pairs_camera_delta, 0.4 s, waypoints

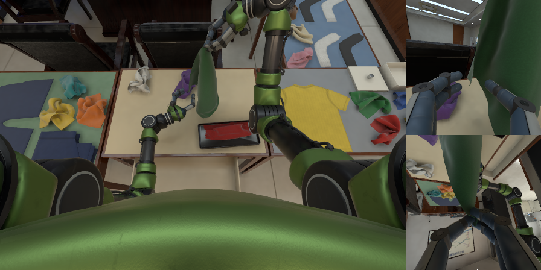R 21 -309 562, -72 57 39, 45 82 -35, 0, tips 0 -5 146, 12 3 148, -12 3 147. L -77 -204 821, 44 -84 33, 90 41 -16, 40, tips 0 29 145, 12 -29 146, -12 -28 146. Base. Head 0 69. Camera 1638, 0 -36 -93

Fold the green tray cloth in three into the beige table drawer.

R: position x=+0 y=+0 z=+0 thumb thumb_x=+0 thumb_y=+16 thumb_z=-8 index index_x=+0 index_y=-13 index_z=-6 middle middle_x=+0 middle_y=-11 middle_z=-5 | L: position x=+0 y=-12 z=+3 rotation rx=-0.1 ry=+2.2 rz=+5.5 grip=+2 thumb thumb_x=+0 thumb_y=+1 thumb_z=+0 index index_x=+0 index_y=-1 index_z=+0 middle middle_x=+0 middle_y=-1 middle_z=+0 | base forward=+0 left=+0 turn_left=+0.0
